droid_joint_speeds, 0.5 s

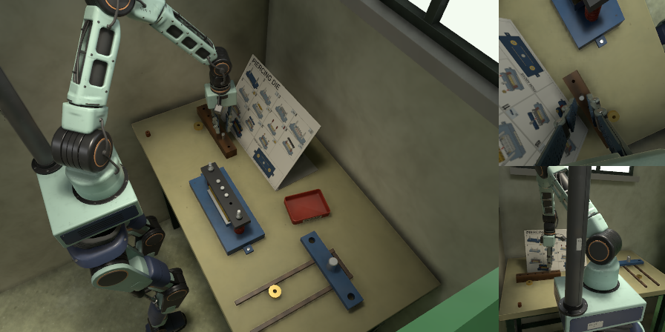R joints -46 39 -37 113 36 40 -88, 462 130 102, 0 0 -100, -96 26 0, 25. Torso joints 415. Base. Camera 88 -711 1099, 30 52 -80, 88 -48 2

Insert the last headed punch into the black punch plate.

[0.02, 0.09, 0.03, 0.01, 0.12, -0.07, -0.10, 0.82, -0.001, 0.000, 0.000, 0.000]
